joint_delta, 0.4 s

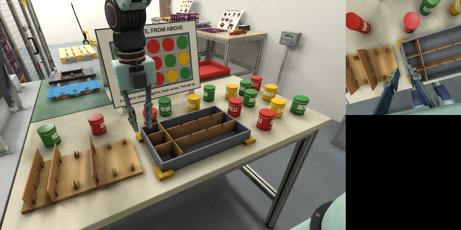R joints -19 31 0 102 0 47 17, 498 160 126, 0 0 -100, 4 -100 0, 28. Torso joints 375. Base. Camera 36 242 436, 79 -31 -53, -38 -92 -4

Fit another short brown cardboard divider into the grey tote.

R414559505407498535604500
